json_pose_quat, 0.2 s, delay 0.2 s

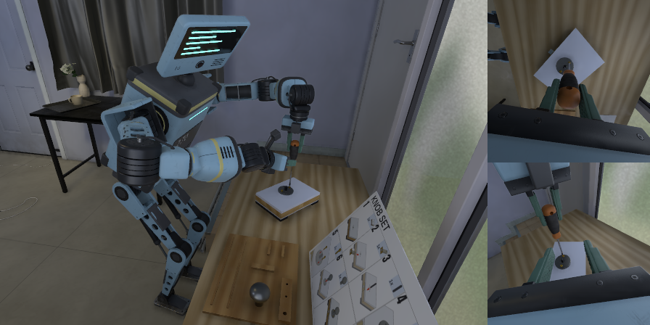R 550 -125 244, 40 83 -38, 91 -40 8, 52. L 565 0 240, -1 1 -100, 100 -7 -1, 32. Base. Camera 650 -1007 692, -24 85 -47, 96 29 3
{"right": {"position": [0.550, -0.125, 0.244], "rotation": [0.277, -0.684, -0.473, -0.481], "gripper": 0.052}, "left": {"position": [0.565, 0.000, 0.240], "rotation": [0.006, -0.733, -0.681, 0.001], "gripper": 0.032}, "base": [0.000, 0.000, 0.000]}

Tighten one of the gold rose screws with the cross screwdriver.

{"left": {"position": [0.565, 0.000, 0.231], "rotation": [0.005, -0.800, -0.600, 0.000], "gripper": 0.000}, "base": [0.000, 0.000, 0.001]}
